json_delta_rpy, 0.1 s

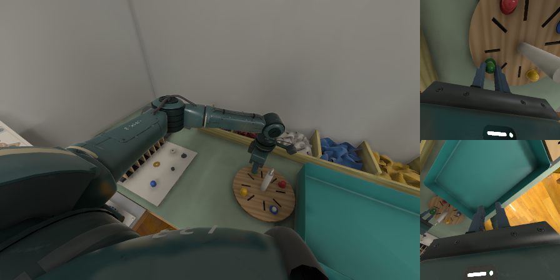R 360 -357 1101, -1 1 -100, -51 -86 0, 24. L 489 18 866, 0 0 -100, -99 11 0, 20. Base. Head 26 43. Camera 104 36 1330, 66 32 -68, 44 -90 0

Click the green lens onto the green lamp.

{"left": {"position": {"x": 0.2, "y": -0.1, "z": -3.1}, "grip": 0.00}}
